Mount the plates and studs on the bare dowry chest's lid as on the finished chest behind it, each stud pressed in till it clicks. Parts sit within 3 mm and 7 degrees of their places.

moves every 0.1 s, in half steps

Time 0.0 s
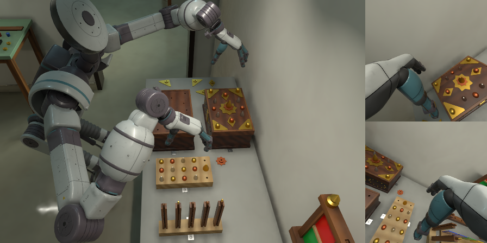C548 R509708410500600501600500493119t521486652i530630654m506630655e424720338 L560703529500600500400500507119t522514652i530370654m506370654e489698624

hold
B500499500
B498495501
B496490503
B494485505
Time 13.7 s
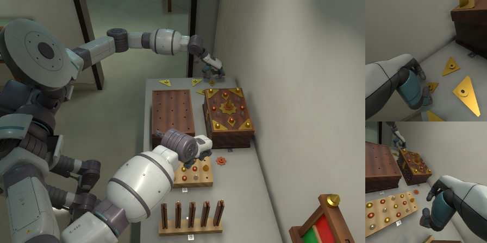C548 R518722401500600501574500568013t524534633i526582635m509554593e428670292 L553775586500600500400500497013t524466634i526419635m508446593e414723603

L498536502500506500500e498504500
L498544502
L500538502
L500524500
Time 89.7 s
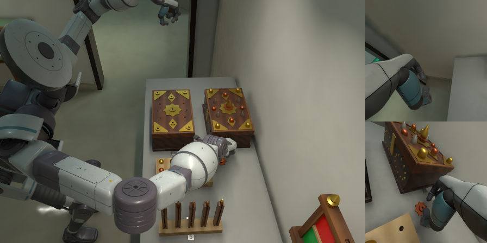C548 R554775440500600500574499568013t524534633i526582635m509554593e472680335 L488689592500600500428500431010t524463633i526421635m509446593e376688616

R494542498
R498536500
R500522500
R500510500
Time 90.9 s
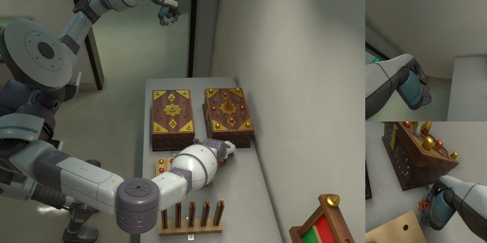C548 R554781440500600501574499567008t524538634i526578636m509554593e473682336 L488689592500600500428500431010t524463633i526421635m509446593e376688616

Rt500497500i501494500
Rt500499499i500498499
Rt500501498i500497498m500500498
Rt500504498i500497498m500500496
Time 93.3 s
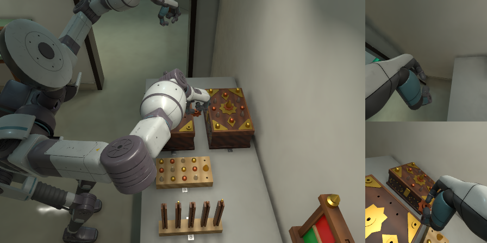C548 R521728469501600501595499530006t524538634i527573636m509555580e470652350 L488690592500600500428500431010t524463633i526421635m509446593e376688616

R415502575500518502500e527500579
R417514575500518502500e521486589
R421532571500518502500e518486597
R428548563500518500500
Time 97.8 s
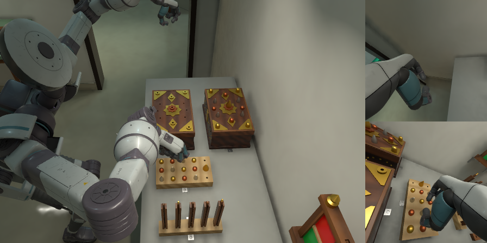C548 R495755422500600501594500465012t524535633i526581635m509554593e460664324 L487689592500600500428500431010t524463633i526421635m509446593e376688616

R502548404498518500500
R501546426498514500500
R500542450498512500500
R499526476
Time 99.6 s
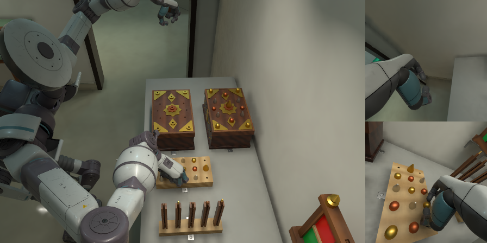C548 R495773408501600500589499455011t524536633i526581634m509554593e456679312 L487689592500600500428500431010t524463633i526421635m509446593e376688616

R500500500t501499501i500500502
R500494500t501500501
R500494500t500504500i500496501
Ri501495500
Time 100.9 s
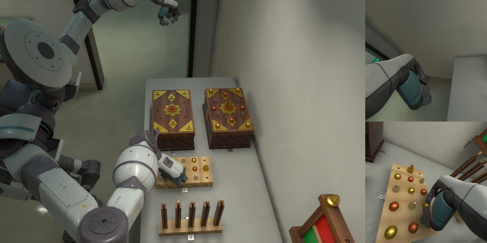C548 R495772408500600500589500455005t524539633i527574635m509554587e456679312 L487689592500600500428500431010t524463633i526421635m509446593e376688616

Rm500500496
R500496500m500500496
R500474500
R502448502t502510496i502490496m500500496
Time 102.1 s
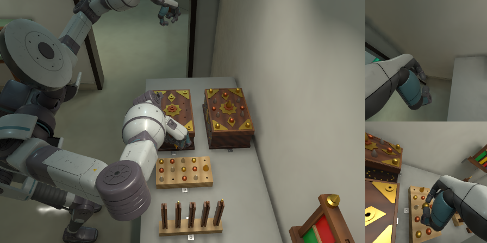C548 R499744437500600500589499455006t524538633i527574636m509556579e468660338 L488689592500600500428500431010t524463633i526421635m509446593e376688616

R512466613t502515494i503486493e538472605
R514472613e534480609
R514474615e530484609
R514476615e526490609
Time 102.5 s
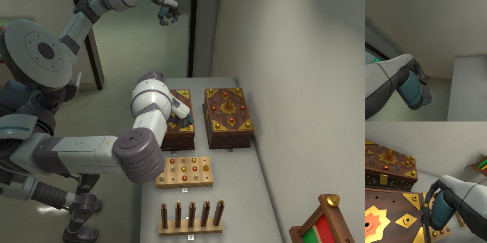C548 R501738458500600499589500455005t524539634i529574636m509556579e475655361 L487689592500600500428500431010t524463633i526421635m509446593e376688616

R514478615e520492609
R514482615e516496609
R514484615e510496608
R514486617
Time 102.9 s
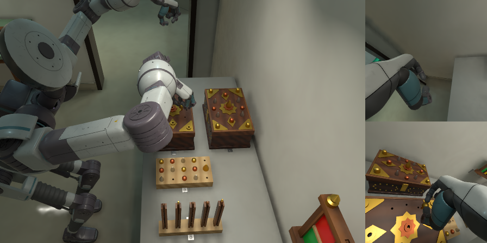C548 R504733485500600499589500455005t524539634i529574636m509556579e479654385 L488689592500600500428500431010t524463633i526421635m509446593e376688616

R514492615
R514496617
R514504617e502536608
R514512611e510572598
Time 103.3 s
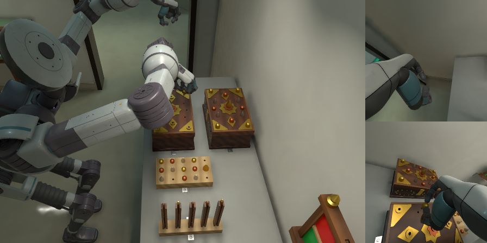C548 R507732509499600499589500455005t524539634i529574636m509556579e479658408 L487689592500600500428500431010t524463633i526421635m509446593e376688616

R513528587e515590575
R510536558e508566550
R505526526
R500510506
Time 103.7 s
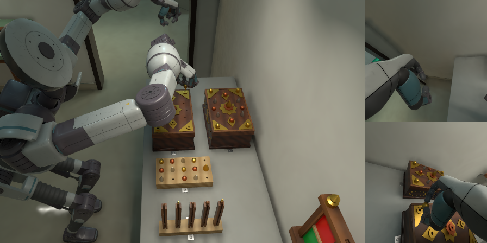C548 R508738523499600499590500455005t524539634i529574636m509556579e481671421 L488690592499600500428499431010t524463633i526421635m509446593e376688616

hold
R500500498t503515493
hold
hold
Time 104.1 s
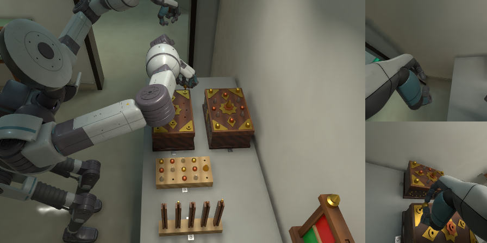C548 R508738523500600500590500456005t525539634i529574636m509556579e481671421 L487689592500600500428500431010t524463633i526421635m509446593e376688616

hold
hold
R498508498
R498518498
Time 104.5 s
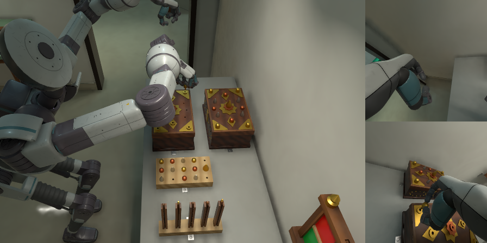C548 R508738523500600500590500456005t525539634i529574636m509556579e481671420 L487689592500600500428500431010t524463633i526421635m509446593e376688616

R500524500
R500520500
R500512500
hold
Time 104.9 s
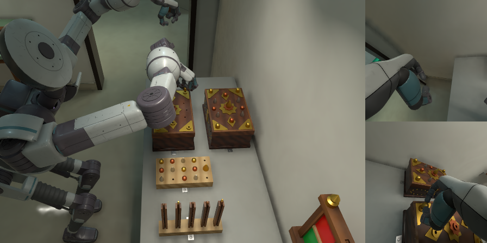C548 R508742523500600500590500456005t525539634i529574636m509556579e482673421 L488689592500600500428500431010t524463633i526421635m509446593e376688616

hold
hold
R500518500t504522489i502479487e508528500
R498534500t504526486i502476484e512556496
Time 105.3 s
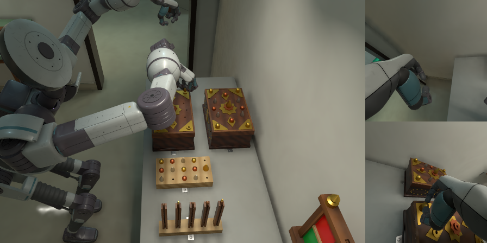C548 R508745523500600500590500456005t525539634i527574636m509556579e482675420 L487689592500600500428500431010t524463633i526421635m509446593e376688616

R498546500t504527485i504475483e510552498
R500538500i506475484e504530504
R500534500t501527485i505474484e502518504
hold
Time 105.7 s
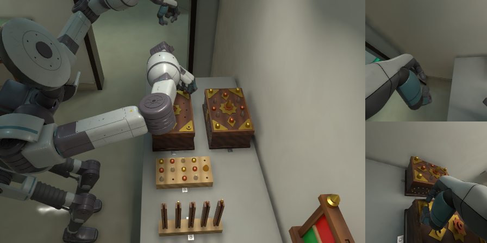C548 R508747523501600501590499455006t526539633i527574635m509556579e483681420 L486689591500600500428500431010t524463633i526421635m509446593e375688616

hold
hold
R500520498
R500510500
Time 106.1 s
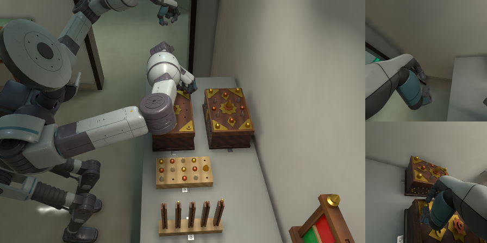C548 R508747523501600501589500455006t526539633i527574636m509556579e483681420 L487689592500600500428500431010t524463633i526421635m509446593e376688616

R500502500
R500496500
hold
hold
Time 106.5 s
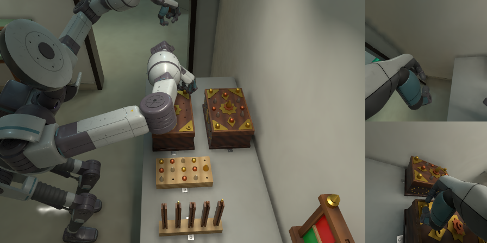C548 R508746523500600500589500455005t526539634i527573637m509556579e483680420 L488689592500600500428500431010t524463633i526421635m509446593e376688616

hold
Rt501515493i503486492
Rt500499500i500499500
Ri499500500
Ri499501500
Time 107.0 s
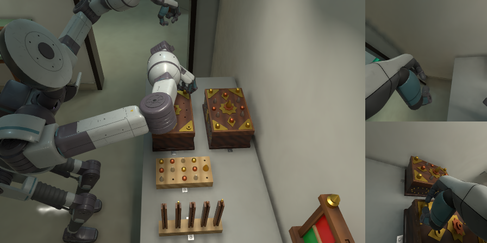C548 R508746523500600500589500455006t526539634i528573637m509556579e483680420 L487689592500600500428500431010t524463633i526421635m509446593e376688616

Rt500498500i500502500
hold
Rt500495500i499506500m500500501
Rt499494499i498508499m500499506
Rt499497499i499507499m500498509
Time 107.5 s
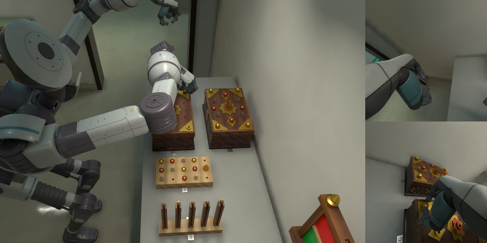C548 R508746523500600500590500456013t526534634i526580637m509556581e483680420 L487689592500600500428500431010t524463633i526421635m509446593e376688616

Rt499500499i500503499m500498509
Rm500500507
Rm500500505
hold
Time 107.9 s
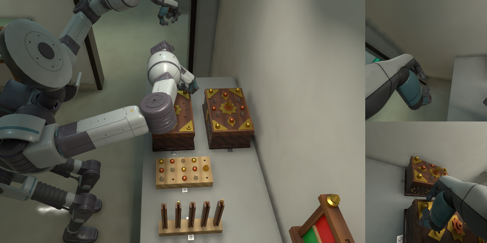C548 R508746523500600500590500456014t525534633i526583636m509554591e483680420 L487689592500600500428500431010t524463633i526421635m509446593e376688616

Rm500500502
R500486498
R500462496
R503454472
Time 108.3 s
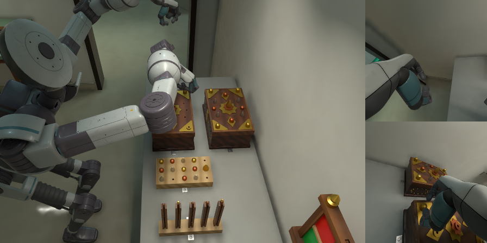C548 R508743523500600500590500456014t524534633i526583636m509554593e483678420 L488690592500600500428500431010t524463633i526421635m509446593e376688616

R506470432500502500500
R512488400i500499499e505452412
R514498388500504500500t500503499i500496498m500500499e498434402
R512500388t500501500i500499500m499500500e498454400
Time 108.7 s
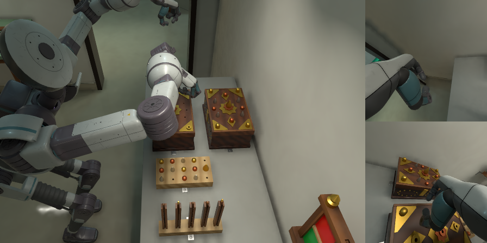C548 R510739505501600500589499454013t525534633i526581635m509554593e483669403 L488689592500600500427499431010t524463633i526421635m509446593e376689616

R510506390t500503499i500497499m500500499e502488396
R512510390500502502500t500500501i500501501m500500501e500500396
R514512390500504502500
R512512390
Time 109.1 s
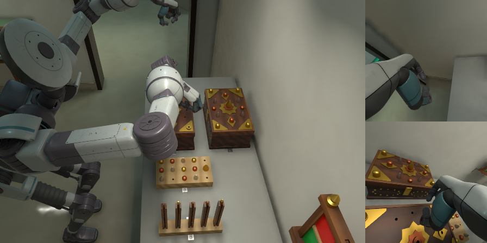C548 R513740482501600501588500453011t525536633i526581635m509554593e483667381 L487690592500600500428499431010t524463633i526421635m509446593e376688616

R510514390498502502500
R510516390498502502500
R512518392498504500500
R512522392
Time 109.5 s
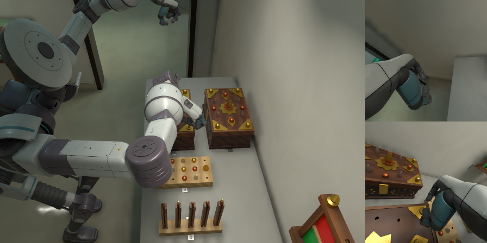C548 R515743459501600500587500451012t525535634i526581635m509554593e480669360 L487689592500600500428500431010t524463633i526421635m509446593e376688616

R512526394500502500500e469510405
R512530394500502502500
R510532396500504500500
R510544398
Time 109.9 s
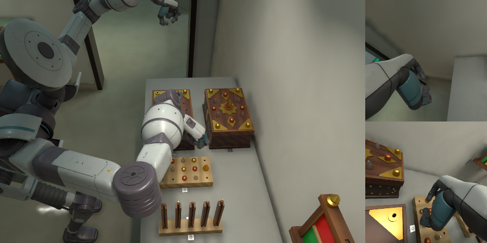C548 R517750438500600500586500450012t525535634i526581635m509554593e473673340 L487689592500600500428500431010t524463633i526421635m509446593e376688616

R509554406498502500500
R509562424498502500500
R504560452e485524467
R503546476500502500500
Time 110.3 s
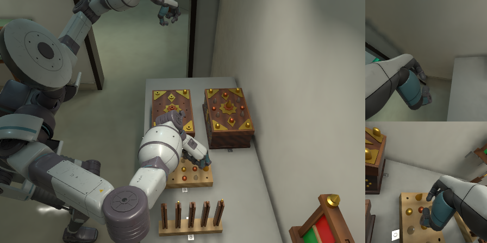C548 R519762422501600500586500448012t525535634i526581635m509554593e467680327 L487689592500600500428500431010t524463633i526421635m509446593e376688616

R500520494
R500504500
hold
R500500500
hold
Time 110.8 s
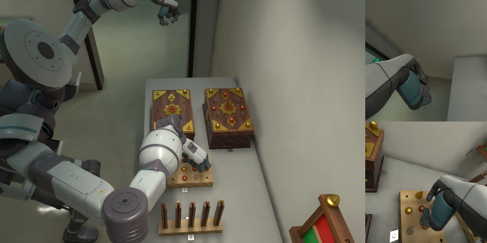C548 R519764421501600500585500448012t525535634i526581635m509554593e467680327 L487689592500600500428500431010t524463633i526421635m509446593e376688616

hold
hold
R500516500
R500530500
R498538500
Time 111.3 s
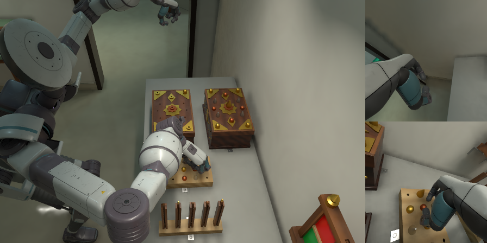C548 R519768421500600500585500448012t525535634i526581635m509554593e468682327 L487689592500600500428500431010t524463633i526421635m509446593e376688616

R500532500
R500520500
hold
hold
Rt500501500i500498500
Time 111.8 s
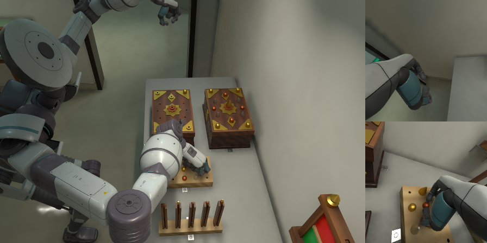C548 R519772421501600500585500448012t525535634i526581635m509554593e468685328 L487689592500600500428500431010t524463633i526421635m509446593e376688616

Rt499505500i500495500
hold
Ri501495500
Rt500498500i500495500
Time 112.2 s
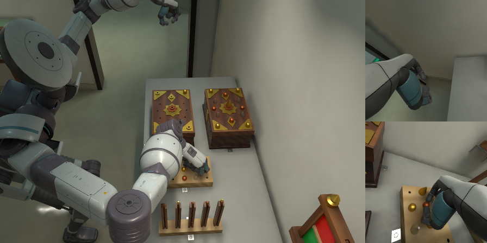C548 R519771421501600500585500448006t524539634i526577636m509554593e468685328 L487689592500600500428500431010t524463633i526421635m509446593e376688616

Rt501501498i501496498m500500498
Rt502507495i502492495m500499496
Rt502513494i502490494
Rm500500496
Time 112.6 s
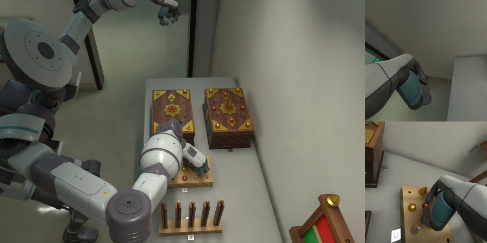C548 R519772421501600500585500448005t525539633i527574634m509553590e468685327 L487689592500600500428500431010t524463633i526421635m509446593e376688616

Rt501514495i502488495m500500496
Rt501514494m500500496
Rt501514494i502487494m500500496
Rm500500496
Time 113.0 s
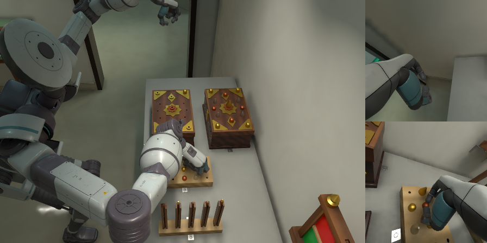C548 R519771421501600500585499448004t524539633i527574635m509554585e468685328 L487689592500600500428500431010t524463633i526421635m509446593e376688616

R500498500
R500476500m500500496
R498450504
R487430526
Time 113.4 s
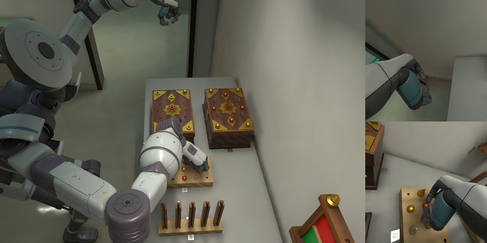C548 R519767421501600500585499448004t524539633i527574635m509554580e468682327 L488689592500600500428500431010t524463633i526421635m509446593e376688616

R474424549m500502498e513456532 Le500502500
R465424571e522454555
R461428581e526456565
R457434586e527458573
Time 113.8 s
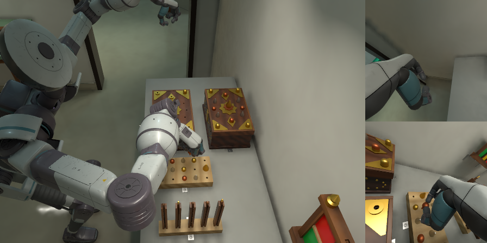C548 R512751434501600500585499448005t524539633i527574635m509556579e471674336 L487690592500600500428500431010t524463633i526421635m509446593e376689616

R455434588e525454577
R453440590
R453444592
R450454596e514444597
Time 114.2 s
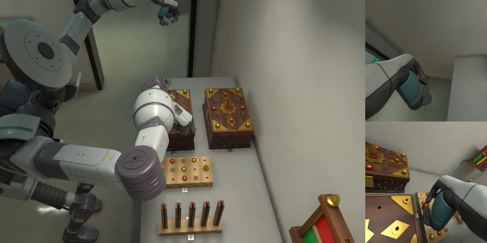C548 R503739452501600500585499448005t524539633i527574635m509556578e477665353 L487689592500600500428500431010t524463633i526421635m509446593e376688616

R450466596e506432602
R459492577e507460586
R472518551e512498558
R487524524502500502500e509510526
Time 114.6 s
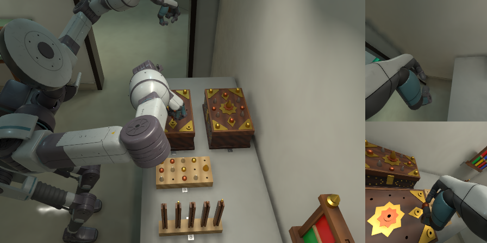C548 R494736468501600499585499448005t524539633i527574635m509556578e478657371 L487689592500600500428500431010t524463633i526421635m509446593e376689616

hold
hold
hold
hold
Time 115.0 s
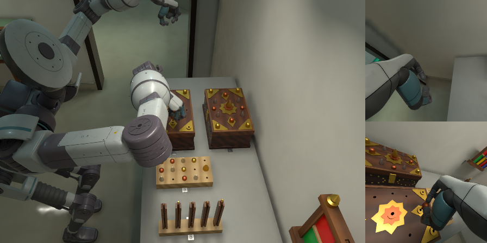C548 R493738469500600500585500448005t524539633i527574635m509556578e479658372 L487689592500600500428500431010t524463633i526421635m509446593e376689616

hold
hold
hold
hold
hold
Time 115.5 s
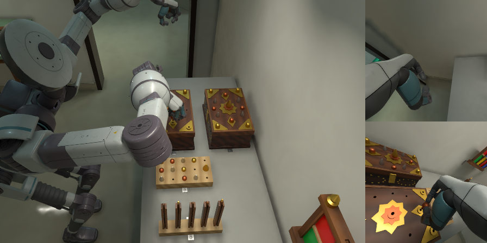C548 R493738469500600500585500448005t524539633i527574635m509556578e479658372 L487689592500600500428500431010t524463633i526421635m509446593e376689616

R500510498
R500518498
R500524498
R500520500
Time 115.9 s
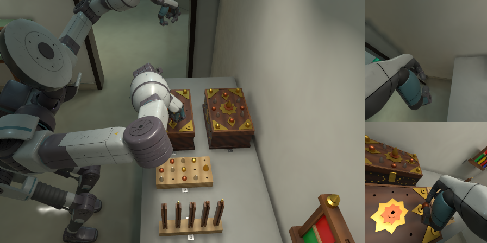C548 R493741469500600500585500448005t524539633i527574635m509556578e479659372 L487689592500600500428500431010t524463633i526421635m509446593e376689616

R500514500
hold
hold
hold
R500516500t503521490i504481489m500500501
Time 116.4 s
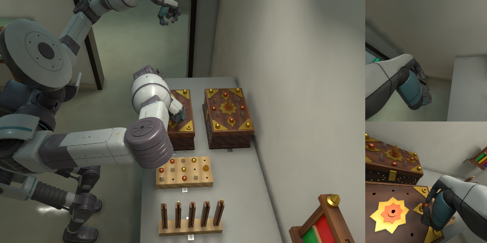C548 R493743469500600500585500448005t524539633i527574635m509556578e480661372 L487689592500600500428500431010t524463633i526421635m509446593e376689616

R500534502t504525487i505477486
R500544502t504526486i505476485
R500538500t504527485i505475484
R500532500i505475485m500500499
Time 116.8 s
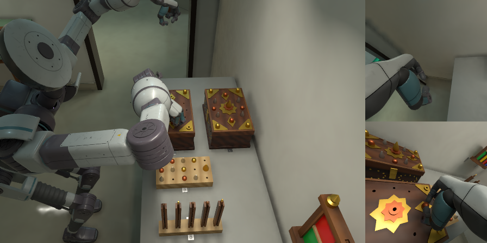C548 R493747469501600501585499448005t524539633i527575635m509556579e481663373 L487689592500600500428500431010t524463633i526421635m509446593e376689616

R500532500
hold
hold
R502520500
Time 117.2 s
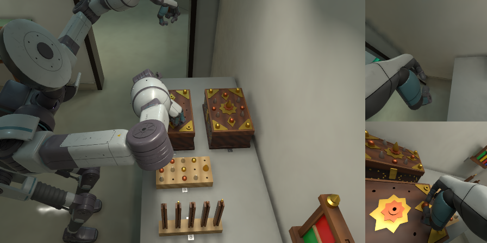C548 R493747469502600501585499448005t524539633i527575635m509556578e481664373 L487689592500600500428500431010t524463633i526421635m509446593e376689616

R502510500
R502502500
R500498502
R500496502
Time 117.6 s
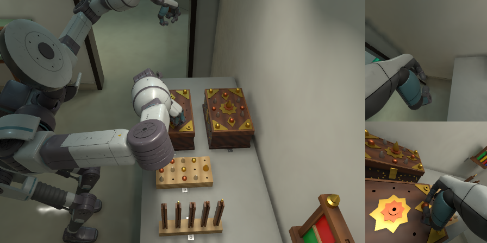C548 R493747469500600500585500448005t524539634i527574636m509556578e481663373 L487689592500600500428500431010t524463633i526421635m509446593e376689616

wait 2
Rt501514493i502486493
R502500500t500500499i500499500
Rt500499500i500501500
R500500500
Rt500499500i500502500
Rt500498500i500502500
Rt501494500i500505500m500500501
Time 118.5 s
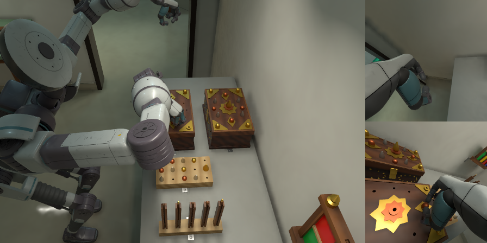C548 R493746469500600500585500448007t524538634i527576636m509556578e481663373 L487689592500600500428500431010t524463633i526421635m509446593e376689616

Rt500494499i499507499m500499506
Rt500497499m500498509
Rm500498509
Rm500500507
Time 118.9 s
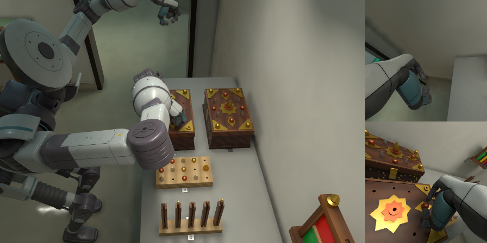C548 R493746469500600500585500448014t524533633i526583635m509554587e481663373 L487689592500600500428500431010t524463633i526421635m509446593e376689616

Rm500501505
R500486498m500501504
R502462494e488470488
R507458468i500499500e483472461
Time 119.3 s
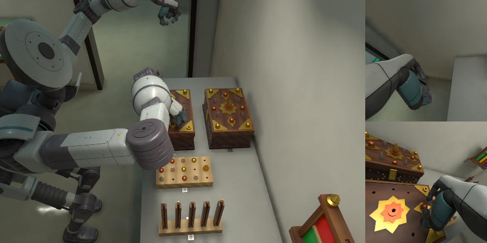C548 R494743468500600500585500448015t524534633i526583635m509554593e480661372 L488689592500600500428499431010t524463633i526421635m509446593e376689616

R515482428500498500500e479490421
R524512397500496500500t500501500
R528526387500496500500t500504499i500497499m500500498
R526532389500496500500t500501500i500499500m499500500
